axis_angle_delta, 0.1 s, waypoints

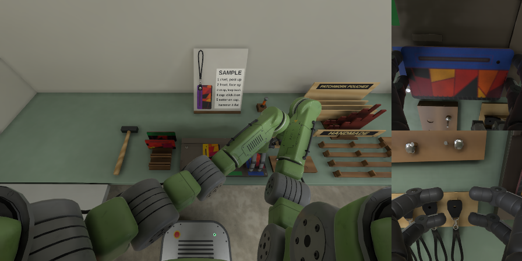R 494 -394 857, 0 0 -100, 1 100 0, 28, tips 18 -22 131, 18 22 130, -18 22 131, -18 -22 131. L 441 -264 858, -1 1 -100, 100 0 -1, 126, tips 18 76 144, 18 -75 145, -18 -75 145, -18 76 145. Base. Head 0 54. Camera 107 -3 1522, 58 0 -81, 0 -100 0

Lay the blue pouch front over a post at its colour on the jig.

right position: 0.0 0.0 0.0; rotation: -0.96 0.29 0.04 0.1; gripper: 2.8; thumb: 0.0 0.0 0.0; index: 0.0 0.0 0.0; middle: 0.0 0.0 0.0; ring: 0.0 0.0 0.0
left position: -0.1 0.0 -0.9; rotation: -0.20 -0.98 0.04 0.6; gripper: 12.1; thumb: 0.0 -0.1 0.1; index: 0.0 0.3 0.1; middle: 0.0 0.4 0.2; ring: 0.0 -0.4 0.2
base: 0.0 0.0 0.0
head: 0.2 0.0
